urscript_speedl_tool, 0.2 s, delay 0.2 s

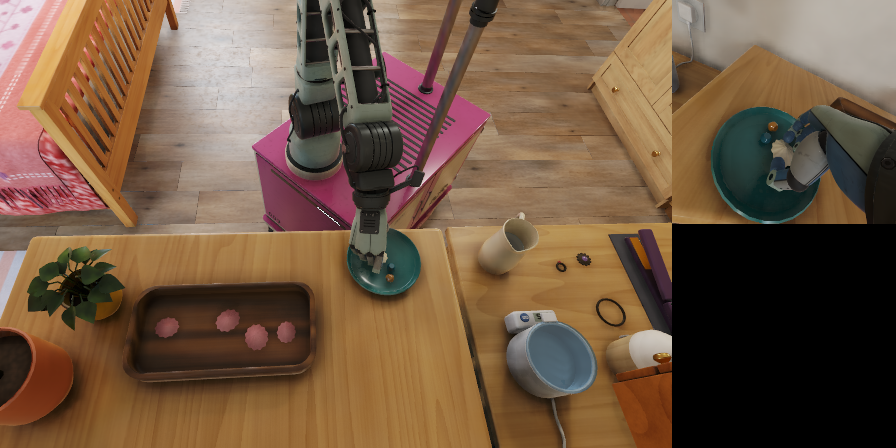R 129 642 306, 24 97 -5, -19 0 -98, 14, tips 14 20 90, 14 57 92, 5 36 58, -9 34 51, -18 34 46. Camera 662, 6 86 50, 100 -7 0

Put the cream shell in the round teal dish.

speedl(in_tool([-0.004, 0.001, 0.025, 0.00, 0.00, 0.00]), a=5)
rq_move(216)
set_thumb([0.000, 0.000, 0.000])
set_index([0.000, 0.000, 0.000])
set_middle([0.000, 0.000, 0.000])
set_ring([0.000, 0.000, 0.000])
set_little([0.000, 0.000, 0.000])
